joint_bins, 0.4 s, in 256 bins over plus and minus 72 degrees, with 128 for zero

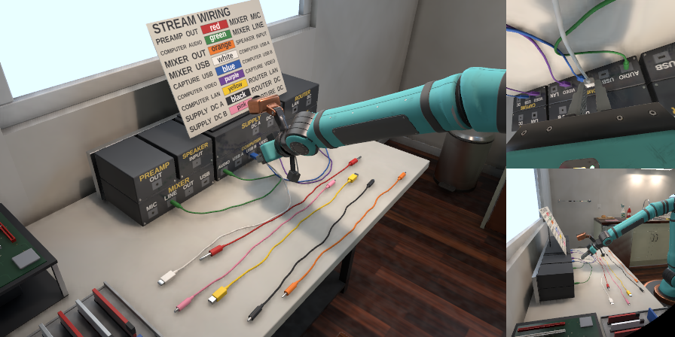R joints 3 5 115 -31 14 37, 822 -73 78, 72 -17 -67, 22 97 0, 17. Camera 201 656 677, 56 -62 -56, -74 -67 0

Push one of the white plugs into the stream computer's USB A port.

129 131 128 172 120 77 0
